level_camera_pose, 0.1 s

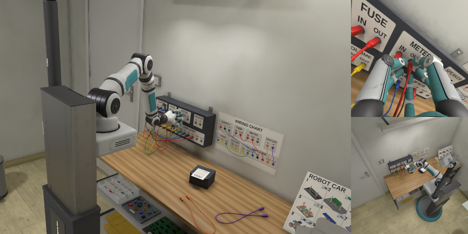R 89 657 1798, 70 18 69, 63 30 -71, 29, tips 0 -23 146, 21 -7 147, 13 18 147, -13 18 146, -21 -7 147. Base. Camera 1688, 3 34 94, 100 -9 0
R522664699570518569563530429029t500500500i500500500m500500500r500500500l500500500 B500500500

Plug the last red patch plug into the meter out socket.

R522664699570518569563530428027t500501500i499501500m499498500l502501500
